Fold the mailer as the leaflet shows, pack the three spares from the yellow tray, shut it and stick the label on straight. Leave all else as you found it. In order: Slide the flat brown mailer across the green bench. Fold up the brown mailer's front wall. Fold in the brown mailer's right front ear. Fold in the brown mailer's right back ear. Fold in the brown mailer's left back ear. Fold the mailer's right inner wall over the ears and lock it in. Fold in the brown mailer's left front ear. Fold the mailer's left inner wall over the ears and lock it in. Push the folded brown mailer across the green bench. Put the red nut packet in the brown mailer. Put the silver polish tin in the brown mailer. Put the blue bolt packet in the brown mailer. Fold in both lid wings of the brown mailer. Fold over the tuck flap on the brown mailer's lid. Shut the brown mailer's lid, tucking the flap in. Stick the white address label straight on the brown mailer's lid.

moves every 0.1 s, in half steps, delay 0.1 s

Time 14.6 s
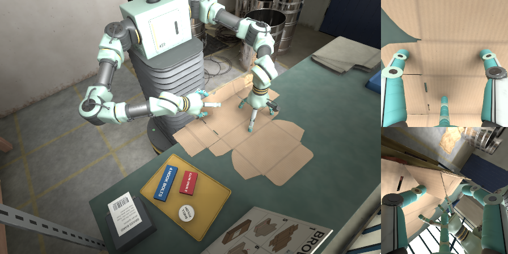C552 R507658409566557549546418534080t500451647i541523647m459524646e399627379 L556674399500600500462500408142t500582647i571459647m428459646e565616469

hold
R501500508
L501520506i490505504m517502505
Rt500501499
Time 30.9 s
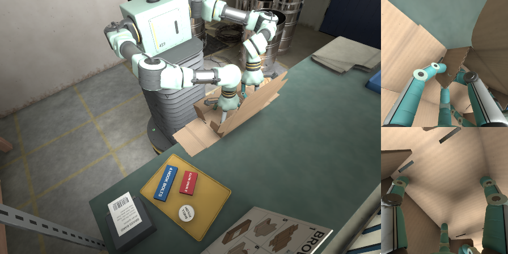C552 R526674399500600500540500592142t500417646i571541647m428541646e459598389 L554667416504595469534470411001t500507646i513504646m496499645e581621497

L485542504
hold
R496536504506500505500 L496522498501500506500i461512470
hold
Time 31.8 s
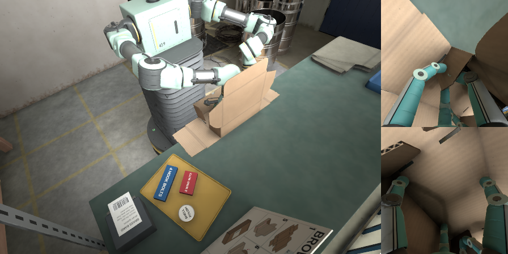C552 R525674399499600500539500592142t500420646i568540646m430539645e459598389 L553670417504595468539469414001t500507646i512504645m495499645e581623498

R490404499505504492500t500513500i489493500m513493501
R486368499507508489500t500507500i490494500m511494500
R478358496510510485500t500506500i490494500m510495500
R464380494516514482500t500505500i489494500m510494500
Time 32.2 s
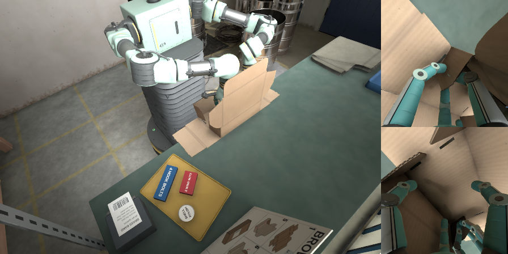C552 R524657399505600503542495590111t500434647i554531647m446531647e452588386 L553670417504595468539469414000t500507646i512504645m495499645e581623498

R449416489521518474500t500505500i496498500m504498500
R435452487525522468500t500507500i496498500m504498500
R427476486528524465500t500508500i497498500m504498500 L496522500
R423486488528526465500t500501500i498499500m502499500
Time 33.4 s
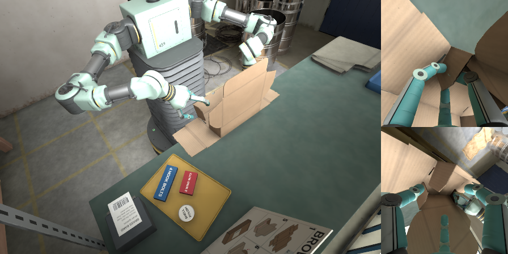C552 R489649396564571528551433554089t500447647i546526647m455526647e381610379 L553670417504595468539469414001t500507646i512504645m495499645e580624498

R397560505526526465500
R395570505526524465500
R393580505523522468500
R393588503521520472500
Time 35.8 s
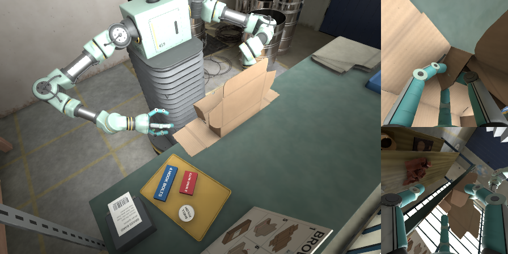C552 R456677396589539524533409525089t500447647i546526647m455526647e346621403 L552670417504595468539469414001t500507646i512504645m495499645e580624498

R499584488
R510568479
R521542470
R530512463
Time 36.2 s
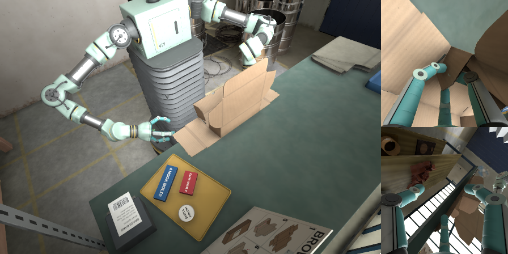C552 R456689394589539525533409524089t500447647i546526647m455526647e350629402 L552670416504595468539469414001t500507646i512504645m495499645e580624498

R530484463498500500500t500498500i502501500m498501500
R527448475494500499500
R523416490488500497500
R527396507481498494500
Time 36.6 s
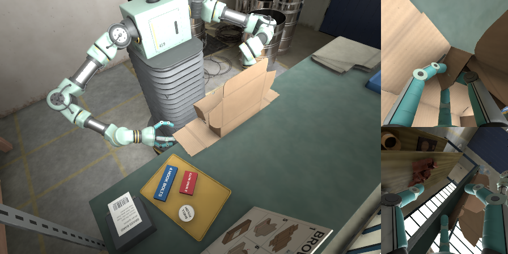C552 R461686388589539524533409526092t500446647i547527647m454526647e353628400 L552670416504595468539469414001t500507646i512504645m495499645e580624498

R537392516475498493500t500497500i503502500m496503500
R552400524469496491500m496503500
R565410529467496488500t500498500m496504500 L498520502
R577426534467496488500 L498508500
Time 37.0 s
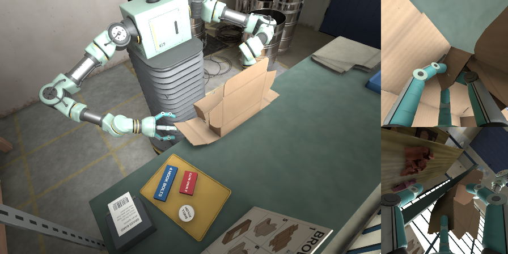C552 R467670391590538520529413539097t500443647i549528647m451527647e352621398 L553670416504595468539469414001t500507646i512504645m495499645e580624498

R583440537469496489500t500498500i502501500m496504500 L498496500
R573458536475496491500m495504500 L498492500
R555474530481498492500m496504499
R538486524486498495500i501501500m496503499 L498496502
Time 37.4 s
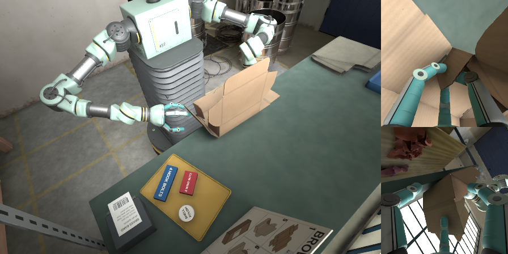C552 R480661396592536515523419554102t500441647i551529647m448530647e359618392 L553669416503595469539470413000t500507646i512504646m496498645e581623498

R528490525490496495500m498503499
R527492527492496497500e526508483
R528494523492498497500m500501500e519536496
R530494519492500499500
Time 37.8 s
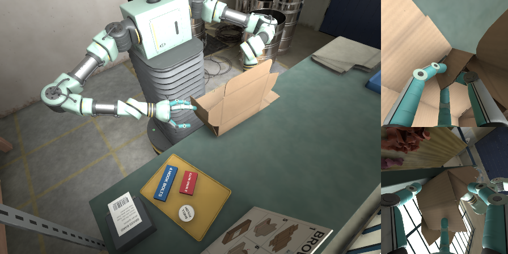C552 R484659399593534515519421559104t500441647i551530647m446531646e363617389 L552668416503595469539471413000t500507646i512504646m496498645e581623497

R527496515492502499500m501500501
hold
Rm502500501
R504496502m502500500
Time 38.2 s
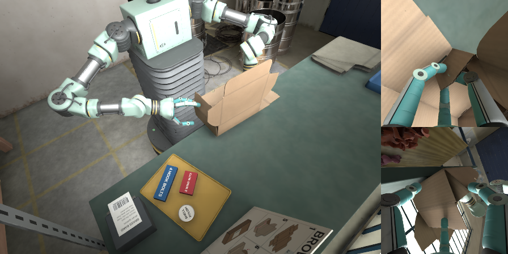C552 R488659401593534514519423561104t500441647i552530647m446531647e364623389 L552668416503595469539471413000t500507646i512504646m496498645e581623497

Rm502500500
hold
Ri499500500m502500500
hold
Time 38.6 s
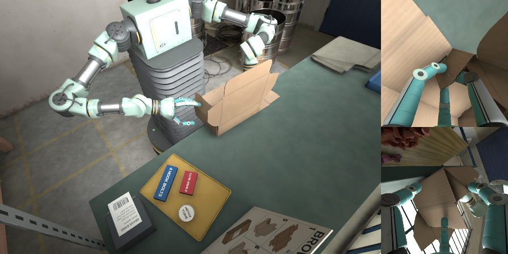C552 R488659401593534514519423561104t500441647i552530647m448530647e365624389 L552668416503595469539471413000t500507646i512504646m496498645e581623497

hold
R500498504m502499500
hold
hold
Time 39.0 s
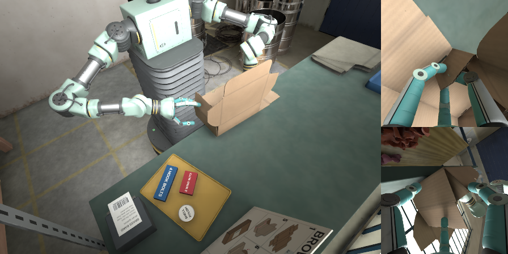C552 R488659401593534514519423561103t500441647i552530647m448530646e364624390 L552668416503595469539471413000t500507646i512504646m496498645e581623497

R505496509494500501500t500502500i497499500m504498500
R509494511488500503500t500508500i488494500m512494500
R513494513483500504500t500518499i476487498m524487498
R513494511481500506500t500520498i474485497m526486497
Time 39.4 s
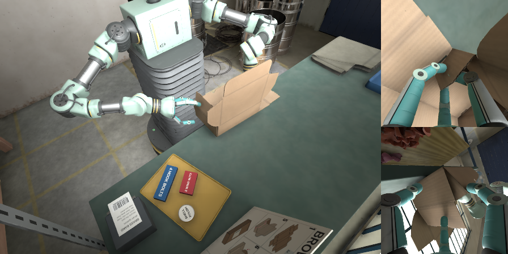C552 R489659402593536512520427565084t500449647i543525647m457524646e365626390 L552668416503595469539471413000t500507646i512504646m496498645e581623497

R513494511479500506500t500519497i475485495m525486495e518530502
R513494511479500508500t500494500i509505500m491507501e518530500
R513496509479498508500i518510502m483512503e522526498
R515496510479494510500t500495502i515508503m485512504e529520493
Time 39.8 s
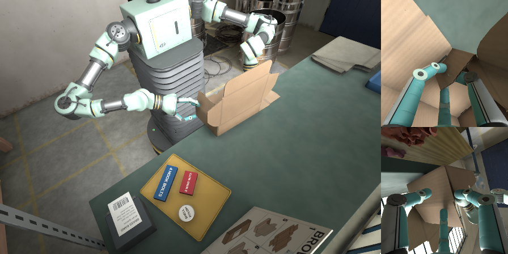C552 R490658403591540508522435573068t500455646i536521646m466519645e367630390 L553668416503595469539471413000t500507646i512504646m496498645e581623497

R517496506476490514500t500498501i506504501m486511502e534504483
R517496506476484518500t500502501i497498500m497504501e539484474
R518494502476480522500t500503499i494497499m507497499
R518496502475476524500t500506499i491495499m513494498
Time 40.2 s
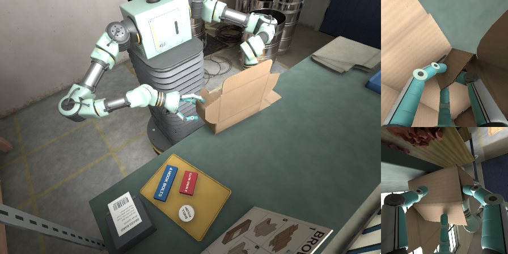C552 R493658403587548508522447582079t500455647i542525647m457523647e372629387 L553668416503595469539471413000t500507646i512504646m496498645e581622498

R518498500475476528500t500505499i491495499m513495498
R516500502475476532500t500504500i490495499m511496499
R514500501476480538500t500504499i490495498m510497499
R514502503477482542500t500500501i499500500m501503501
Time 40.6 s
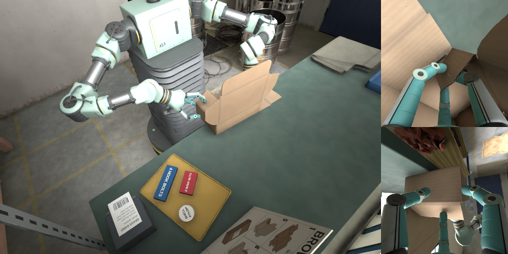C552 R495658403577563511518462591065t500461646i539522646m465517646e381622382 L553669416503595469539471413000t500507646i513504646m496498645e581622497

R514504503479486544500t500502500i495498499m504501500e590444463
R512506505481488546500t500498501i496498501m498505502
R510506505485490549500t500498500i495497500
R508506505487494551500t500500501i499499500m500503501
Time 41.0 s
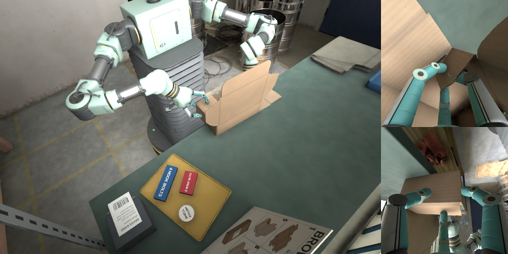C552 R496659404559581509519476595066t500461646i537523647m465519647e395614376 L553669416503595469539471413000t500507646i513504646m496498645e581622497

R508508505491496551500t500506499i495496499m507497499 L496502502
R506510505491498551500t500510498i490493498m513493497 L496506502
R504510504495500552500t500506499i494495499m509496498 L496514502
R500508504495502548500t500496501i498497501m499502501 L498522500
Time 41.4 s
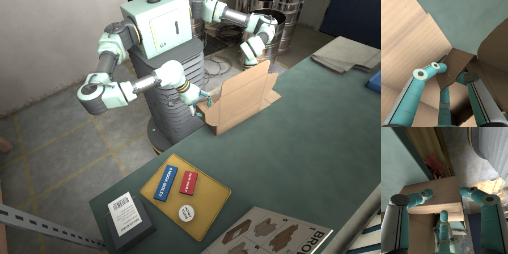C552 R497661404533594505522487597053t500468645i533520646m471516645e412605375 L553669416503595469539470413000t500507646i513504646m496498645e581623497

R500506502496504534500 L498522500
R498504502498502520500t500495501m496505502
R498504500m498503501
hold
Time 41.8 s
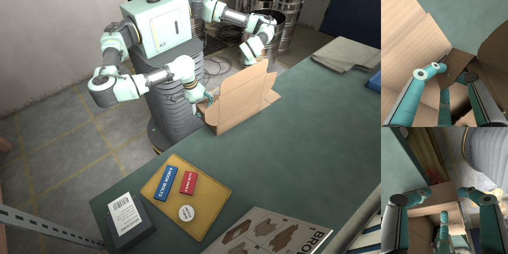C552 R496662405519598503525492596061t500462647i533519647m466520647e420600375 L552669416504595468539469413000t500507646i513504646m496498645e580623498

Rm500501500
Rm501500500
R498504500500494504500t500497500i502502500m499501500
R496506502499482512500
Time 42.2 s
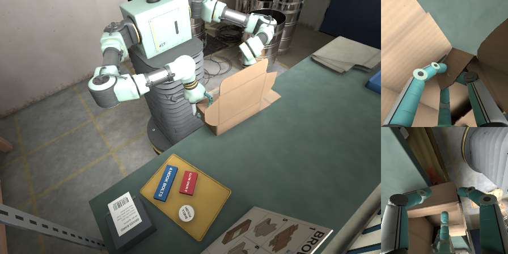C552 R496662405519598503525492597062t500462647i533519647m465521647e421600375 L552669416504595468539469413000t500507646i513504645m496498645e580623498

R496508500496470520500t500499500i500501500m501500500
R498510496494462523500t500501500m503499500
R503512492492462521500t500503499i496497499m505498499
R505514490492466517500t500506499i492495498m509496498
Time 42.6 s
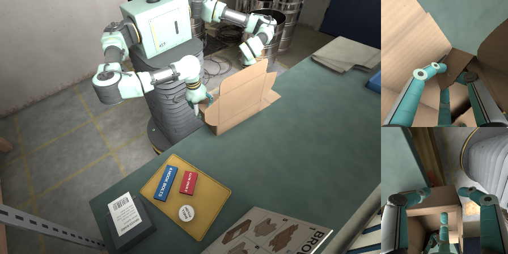C552 R496663404507600503508497600064t500461647i533520647m463521647e427597376 L552669416504595468539469413000t500507646i513504645m496498645e580623498

R507514489493474513500m508496498
R505516488
R505516488497494506500t500505499i495497499m508496499
R505516488
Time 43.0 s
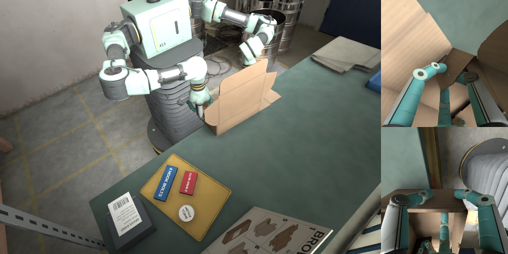C552 R496666402501600500497500600050t500467646i526515645m469519645e431595377 L552669416504595468539469413000t500507646i513504645m496498645e580623498

R505522490t500504500i496498500m506496500
R505530490500502502500t500503500i497498500m505495500
R503532492500502500500t500503500i497498500
R501528494t500504499i496498499m504496499
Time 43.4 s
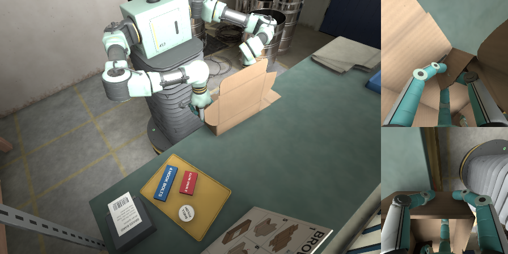C552 R497670401500600500497500600041t500471645i523513645m474516645e432598377 L552669416504595468539469413000t500507645i513504645m496498645e580623498

R498518496502500496500t500504499i496498499m505496499
R496508498502500496500t500505500i495498499m506496499
R496504498503500494500t500504499i494497498m507495498
R496502498502500496500t500505499i493497498m508495498
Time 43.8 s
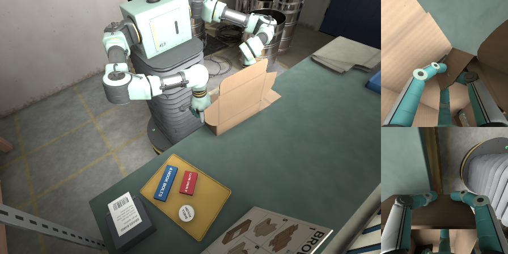C552 R497672401503600501497499600034t500476645i519510644m476515645e431600377 L552669416504595468539469413000t500507646i513504645m496498645e580623498

R496502498502500496500t500506498i492496497m510494497
R496500498502500496500i492496497m511493496
R494500497502500496500t500506498i492496497m512492496 L500516500
R494500497i492497496m513492495 L500512500
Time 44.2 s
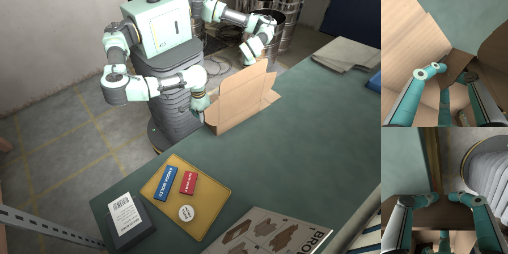C552 R497672400505600503497498600029t500479644i516507643m476515645e429601376 L552669416504595468539469413000t500507646i513504645m496498645e580623498

R494500497502500498500t500506498i491497496m515491495 L498504500
R494498497t500506498i491497496m516491494 L498496500
Rt500506497i491497496m517490493 L498492500
Rt500507497i490497496m518490493 L498492500
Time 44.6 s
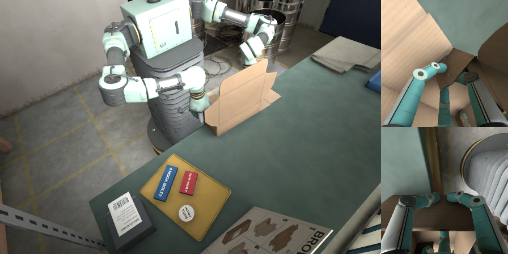C552 R497672400506600504497497600026t500481644i514505642m475514645e427601376 L553669416503595469539470413000t500507645i513504646m496498645e580623497

Rt500508497i489497495m519489492
Rt500508496m520488491
Rt500509496i488497494m521488491
Rt500510495i487497493m522487489
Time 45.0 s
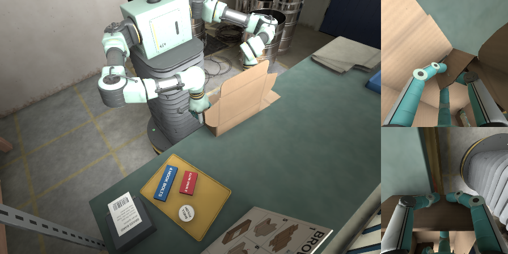C552 R496672400506600504497496600025t500481643i514504642m476514645e427601376 L552669416503595470539471413000t500507646i513504646m497498645e581622497

Rt500511495i486497493m522487489
Rt500511494i485497492m523486488
R498498502500500498500t500512494i485497492m524486487
R498498502503500494500t500512494i484497492m525485487
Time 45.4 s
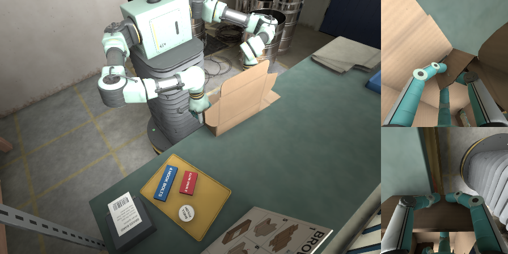C552 R496672400506600504497496600022t500482643i513503642m478513645e427601376 L552669416503595470539471413000t500507646i513504646m497498645e581622497

R498498500505500488500i484497491m524485486
R498498500507500487500t500515493i481496490m526483485
R498496500508500485500t500515493i481496490m525483485
R498496502t500515493i481497490m524483485
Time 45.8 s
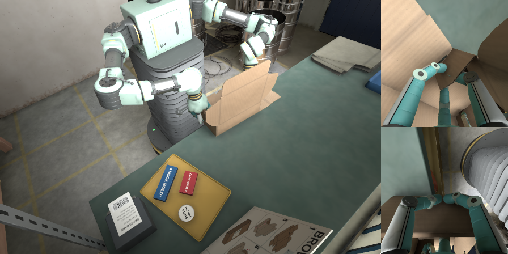C552 R496672400512599507497493600008t500489641i507500639m485509643e422603375 L553669416503595469539471413000t500507646i513504646m496498645e581622497

Rt500514493i482494488m524485484
R500498502502500498500t500514493i481493488m523486484
Rt500515492i480492487m525485483
Rt500516491i479492486m526484481
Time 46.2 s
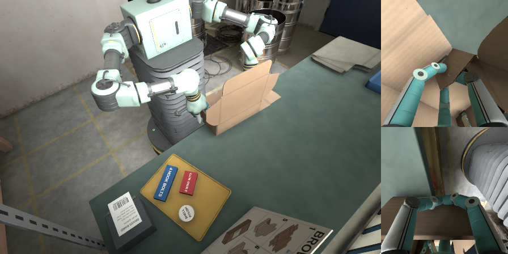C552 R496671400514599509497491600005t500490641i506499639m487508643e420604375 L553669416503595469539471413000t500507646i513504646m496498645e581622497

Rt500517490i479492485
R502496502498498502500t500513492i483494488m523486483
R504496502493498509500t500501499i497502498m509493494
R504494502490500515500t500487504i513511506m494502502
R504494502488500517500t500483505i517514507m489505503
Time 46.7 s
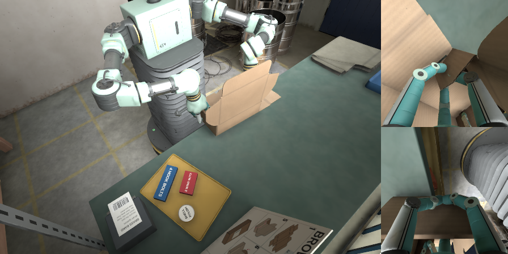C552 R496671400512599507497493600006t500489642i507499640m488508644e423602376 L553669416503595469539471413000t500507646i513504646m496498645e581622497

R504484500488500517500t500482504i517513506m487506503
R504470498490500515500t500488502i511509503m491505502
R505442492493500511500t500497501i504503501m497502501
R505412486t500501500
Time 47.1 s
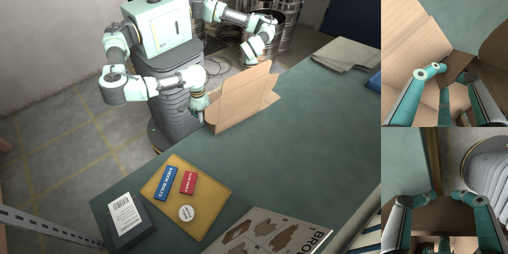C552 R497669399502600501497499600040t500471647i524513647m476514646e430597377 L553668416502595469539471413000t500507645i513504646m497498645e581622497

R510400481498500504500
R516406482
R525434489t500501500
R535464496
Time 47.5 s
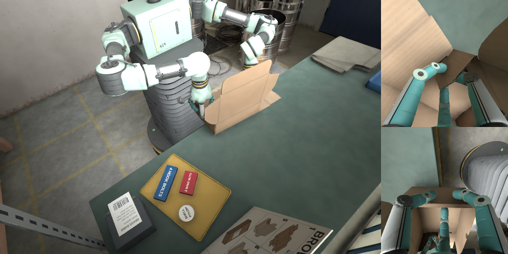C552 R499654396500600500497500600039t500472647i524514647m476514647e431587378 L553668416503595469539471413000t500507645i513504646m497498645e581622497

R534494502
R526516505
R514528505 L498498500
R504534502
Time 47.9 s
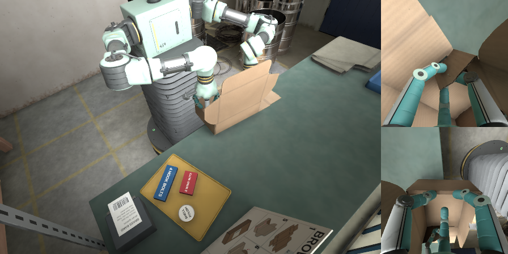C552 R504653396500600500497500600039t500473647i524513647m476514647e436587380 L553668416502595469539471413000t500507645i513504646m497497645e581622497

R500528502i499501500
hold
hold
hold
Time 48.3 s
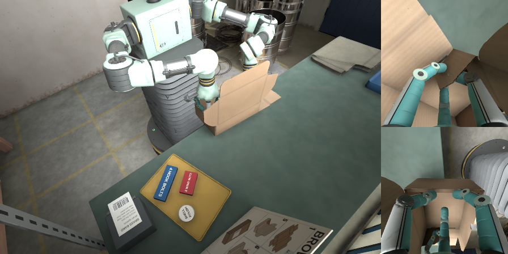C552 R504655396500600499497501600038t500474646i524513646m476514647e437588380 L552668416503595470539471412000t500507646i513504646m497498645e580622497

Rt500499501
R504508504t500492501i505505501m495503500
R517488510t500491501
R542486519t500490501i506506502
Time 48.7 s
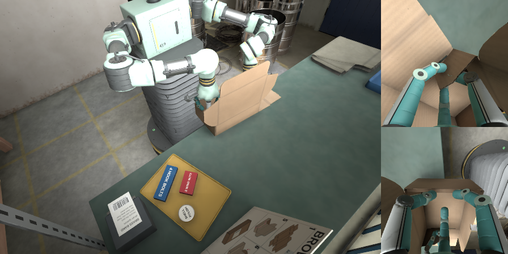C552 R505655396499600499497501600041t500472646i525513646m475515647e438588380 L552669416503595470539471412000t500507646i513504646m497498645e580622497

R569502529t500492501i505506502
R575540534t500498500i502501500
R554584526t500502500i499499500
R527604515i499498499 Lt500479485i464511473m525515476
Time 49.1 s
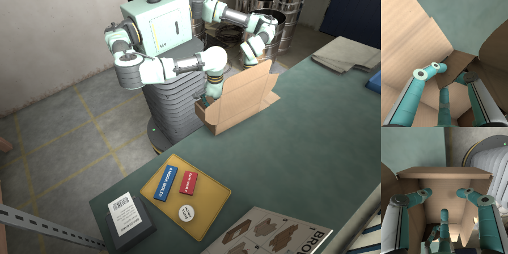C552 R515658401499600500497500600054t500464647i530519647m471517647e449591384 L553668416503595469539471413000t500507645i513504646m497497645e581622497

R506592505t500503500 Lt500500496i484500490m504503493
R500564502 Lt500526502i514483501m475486502
R498540502 Lt500539501i528475501m464480502
R498526502 Lt500540502i531473502
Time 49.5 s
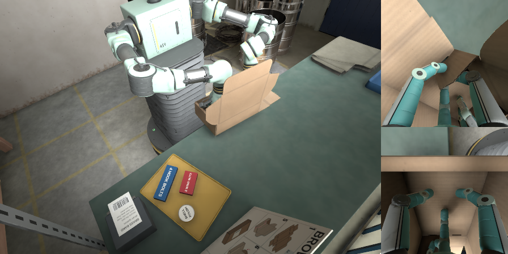C552 R517672401500600500497500600051t500467647i529517647m471517647e450600384 L552669416502595469539471413015t500518646i516498645m489493644e581623497

R498520502 Lt500523499i523481500m477487500
R496522502 L500492504500504500500i509491499
R496526500i499500500 L499482506500512498500t500503500i502497500m495497500
Ri499500501 L501466514501524494500
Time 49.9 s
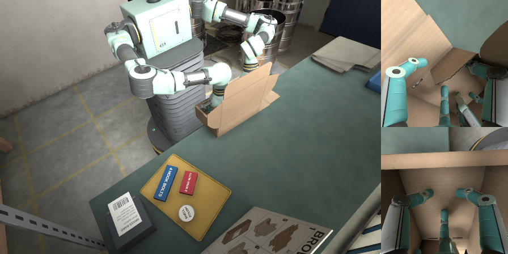C552 R517673402501600499498501600051t500467647i529517646m472516646e450601384 L552668417501595468538470412080t500549646i542476646m460477646e581622498

L498452520501534492500t500499500
R496526502i500500501 L499440526501542490500t500498500
Rt500504499i496498500m504497499 L497436532501546490500
Rt500507498i492495498m508495498 L495436544498542498500
